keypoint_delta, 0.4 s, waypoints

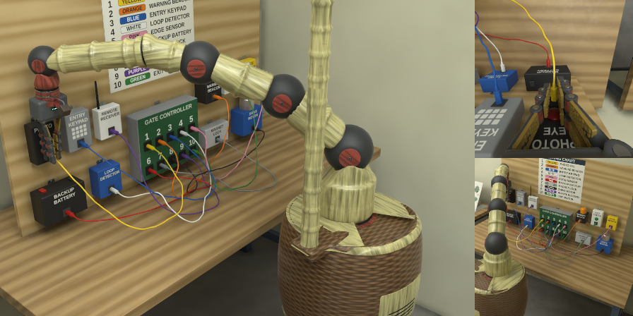R -525 707 1503, -6 100 5, -64 0 -77, 12. Base. Camera 1733, 0 43 90, 100 0 0

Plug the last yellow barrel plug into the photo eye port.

R493498506488499494504499513 B500500500
